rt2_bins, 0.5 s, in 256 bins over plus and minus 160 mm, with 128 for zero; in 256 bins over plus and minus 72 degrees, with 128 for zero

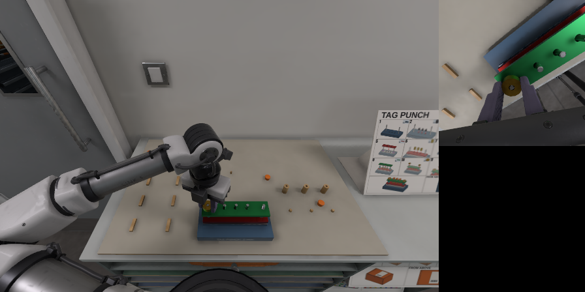R 516 32 997, -1 0 -100, -40 -92 0, 27. Base. Head 0 42. Camera 253 0 1455, 74 0 -67, 0 -100 0

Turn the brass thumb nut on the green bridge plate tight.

0 128 128 128 128 128 103 167 128 128 128 128 128
